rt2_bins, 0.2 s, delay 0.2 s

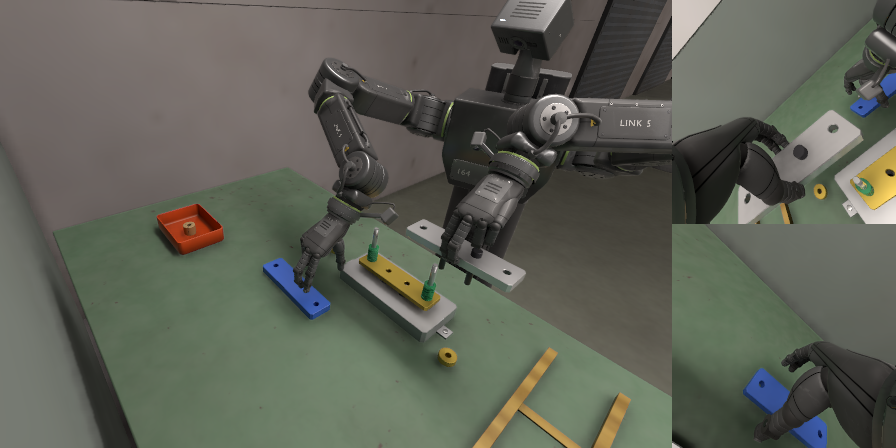R 621 -189 922, -1 1 -100, 95 -31 -1, 76, tips 13 -5 105, 20 84 106, 5 84 105, -8 34 55, -18 33 50. L 587 29 1061, 0 0 -100, -95 30 0, 43, tips 12 -11 105, 21 -67 106, 5 -67 105, -8 -36 47, -18 -35 42. Camera 1062 68 1368, -74 -40 -54, -51 86 7

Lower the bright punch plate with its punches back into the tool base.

0 121 115 118 128 128 127 14 128 128 128 128 128 128 128 128 128 128 128 128 128 128 128 112 102 112 128 128 128 166 128 128 128 128 128 128 128 128 128 128 128 128 128 128 128
